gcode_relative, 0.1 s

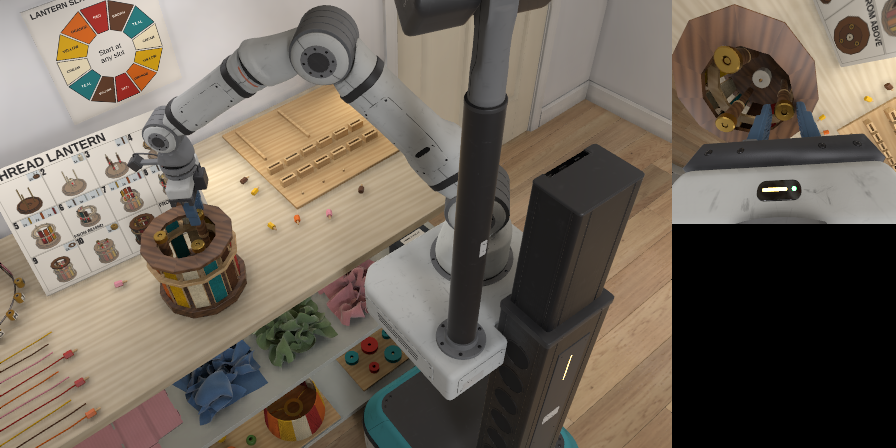R 466 413 178, 0 -1 -100, 84 -55 0, 35. Base. Camera -519 619 1092, 61 -33 -72, -56 -83 -9

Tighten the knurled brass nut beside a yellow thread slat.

G91 G1 X0.0 Y0.0 Z0.0 A0.2 B0.1 C12.9 S34.6
